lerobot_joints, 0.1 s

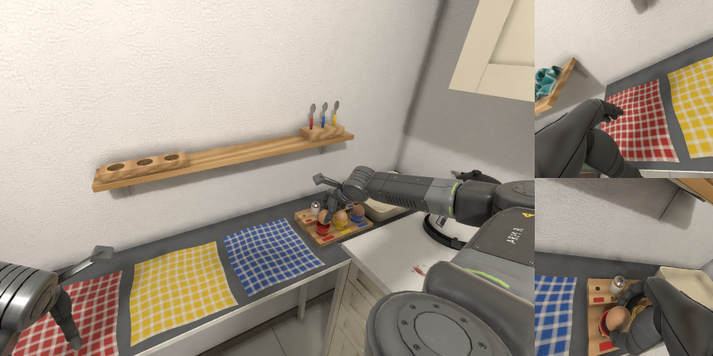R joints 82 107 -98 97 63 -42 65, 320 -674 97, 17 12 -98, 56 -83 0, 34, tips 15 20 124, 24 70 125, 6 70 125, -10 42 57, -22 42 52. L joints 53 3 -48 95 14 -103 50, 512 -17 136, 0 0 -100, -100 0 0, 96, tips 15 12 123, 21 -106 124, 4 -106 125, -13 -107 122, -28 -104 102. Torso joints 385. Base. Head -49 30. Camera 51 -72 600, 57 -65 -50, -75 -66 0
{"right_j1.pos": 81.6, "right_j2.pos": 106.9, "right_j3.pos": -98.3, "right_j4.pos": 96.6, "right_j5.pos": 62.8, "right_j6.pos": -42.2, "right_j7.pos": 65.2, "right_grip.pos": 36, "right_thumb_x.pos": 15.3, "right_thumb_y.pos": 20.2, "right_thumb_z.pos": 124.4, "right_index_x.pos": 24.2, "right_index_y.pos": 69.6, "right_index_z.pos": 125.1, "right_middle_x.pos": 5.8, "right_middle_y.pos": 69.5, "right_middle_z.pos": 125.1, "right_ring_x.pos": -10.2, "right_ring_y.pos": 41.9, "right_ring_z.pos": 57.2, "right_little_x.pos": -21.7, "right_little_y.pos": 41.7, "right_little_z.pos": 52.2, "left_j1.pos": 52.6, "left_j2.pos": 3.4, "left_j3.pos": -48.2, "left_j4.pos": 94.9, "left_j5.pos": 14.1, "left_j6.pos": -102.6, "left_j7.pos": 50.0, "left_grip.pos": 100, "left_thumb_x.pos": 15.0, "left_thumb_y.pos": 12.0, "left_thumb_z.pos": 123.1, "left_index_x.pos": 21.1, "left_index_y.pos": -105.6, "left_index_z.pos": 124.2, "left_middle_x.pos": 4.0, "left_middle_y.pos": -106.2, "left_middle_z.pos": 125.3, "left_ring_x.pos": -12.6, "left_ring_y.pos": -106.9, "left_ring_z.pos": 121.5, "left_little_x.pos": -28.1, "left_little_y.pos": -104.4, "left_little_z.pos": 102.2, "t1.pos": 384.9, "forward.pos": 0.0, "left.pos": 0.0, "turn_left.pos": 0.0, "pan.pos": -48.8, "tilt.pos": 29.8}

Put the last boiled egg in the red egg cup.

{"right_j1.pos": 81.0, "right_j2.pos": 106.2, "right_j3.pos": -99.9, "right_j4.pos": 96.1, "right_j5.pos": 61.3, "right_j6.pos": -40.4, "right_j7.pos": 67.1, "right_grip.pos": 20, "right_thumb_x.pos": 15.7, "right_thumb_y.pos": 27.7, "right_thumb_z.pos": 123.3, "right_index_x.pos": 23.6, "right_index_y.pos": 66.0, "right_index_z.pos": 124.4, "right_middle_x.pos": 5.8, "right_middle_y.pos": 66.5, "right_middle_z.pos": 124.0, "right_ring_x.pos": -10.6, "right_ring_y.pos": 41.3, "right_ring_z.pos": 57.8, "right_little_x.pos": -21.4, "right_little_y.pos": 41.7, "right_little_z.pos": 52.2, "left_j1.pos": 52.6, "left_j2.pos": 3.3, "left_j3.pos": -48.2, "left_j4.pos": 94.9, "left_j5.pos": 14.1, "left_j6.pos": -102.7, "left_j7.pos": 50.0, "left_grip.pos": 100, "left_thumb_x.pos": 15.0, "left_thumb_y.pos": 11.9, "left_thumb_z.pos": 123.1, "left_index_x.pos": 21.1, "left_index_y.pos": -105.6, "left_index_z.pos": 124.2, "left_middle_x.pos": 4.0, "left_middle_y.pos": -106.2, "left_middle_z.pos": 125.3, "left_ring_x.pos": -12.6, "left_ring_y.pos": -106.9, "left_ring_z.pos": 121.5, "left_little_x.pos": -28.1, "left_little_y.pos": -104.4, "left_little_z.pos": 102.2, "t1.pos": 384.9, "forward.pos": 0.0, "left.pos": 0.0, "turn_left.pos": 0.0, "pan.pos": -48.7, "tilt.pos": 29.8}
